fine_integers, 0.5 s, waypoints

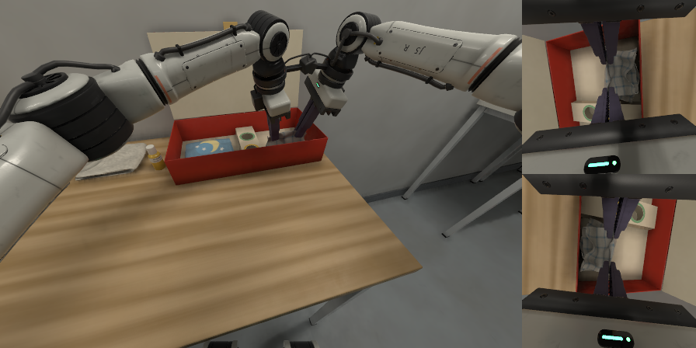R 639 -119 894, 23 26 -94, 94 18 28, 3. L 622 -41 894, 33 -12 -93, -91 -29 -29, 3. Base. Head 0 43. Camera 153 0 1168, 73 0 -68, 0 -100 0
63902,-11866,89438,19264,23964,5550,340,62187,-4062,89409,-23851,17978,-5221,320,0,0,0,-7,7494

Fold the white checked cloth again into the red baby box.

67818,-10941,86247,19144,23753,5785,0,66004,-3077,86232,-23735,17902,-5397,0,-6,-3,0,-6,7491
